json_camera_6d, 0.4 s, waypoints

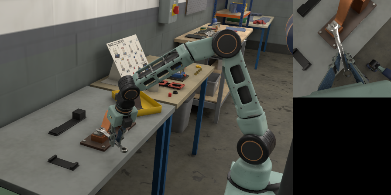R -124 172 1275, -22 73 65, 83 -20 51, 17. Base. Camera 704, 7 -93 -37
{"arm": {"position": [-0.124, 0.172, 1.275], "rotation": [-0.504, -0.653, 0.565, 0.834, -0.199, 0.514], "gripper": 0.017}, "base": [0.000, 0.000, 0.000]}

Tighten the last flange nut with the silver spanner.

{"arm": {"position": [-0.178, 0.174, 1.253], "rotation": [-0.268, -0.694, 0.669, 0.946, -0.060, 0.318], "gripper": 0.000}, "base": [0.000, 0.000, 0.001]}
